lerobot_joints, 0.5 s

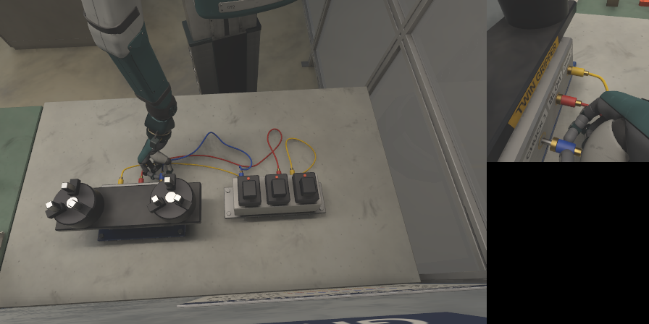R joints 48 68 115 -34 78, 400 -328 43, 64 16 -75, -29 -85 -44, 3, tips 14 34 106, 19 58 110, 7 45 62. Torso joints 841. Base. Camera 751 -184 844, -38 11 -92, 30 95 -1
{"j1.pos": 48.4, "j2.pos": 68.1, "j3.pos": 115.3, "j4.pos": -34.2, "j5.pos": 78.4, "grip.pos": 3, "thumb_x.pos": 14.5, "thumb_y.pos": 34.4, "thumb_z.pos": 106.3, "index_x.pos": 18.6, "index_y.pos": 58.5, "index_z.pos": 109.5, "middle_x.pos": 6.6, "middle_y.pos": 45.4, "middle_z.pos": 62.3, "t1.pos": 841.0, "forward.pos": 0.0, "left.pos": 0.0, "turn_left.pos": 0.0}

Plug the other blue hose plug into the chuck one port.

{"j1.pos": 48.4, "j2.pos": 68.1, "j3.pos": 115.2, "j4.pos": -34.2, "j5.pos": 78.5, "grip.pos": 10, "thumb_x.pos": 16.4, "thumb_y.pos": 31.3, "thumb_z.pos": 106.1, "index_x.pos": 18.0, "index_y.pos": 65.1, "index_z.pos": 108.4, "middle_x.pos": 6.6, "middle_y.pos": 44.4, "middle_z.pos": 67.3, "t1.pos": 841.0, "forward.pos": 0.2, "left.pos": 0.0, "turn_left.pos": 0.0}
